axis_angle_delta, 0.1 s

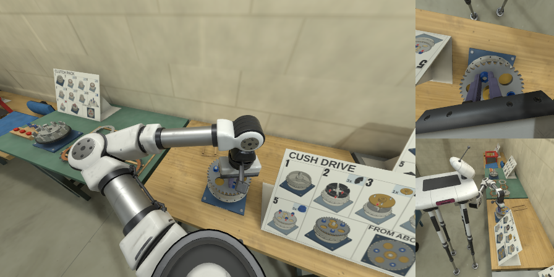R 494 -85 987, 0 0 -100, -9 100 0, 16. Base. Camera 253 1 1416, 73 1 -68, 1 -100 0

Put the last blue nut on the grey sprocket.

position: 0.0 0.0 0.0; rotation: 0.01 0.02 -1.00 29.0; gripper: 0.0
base: 0.0 0.0 0.0
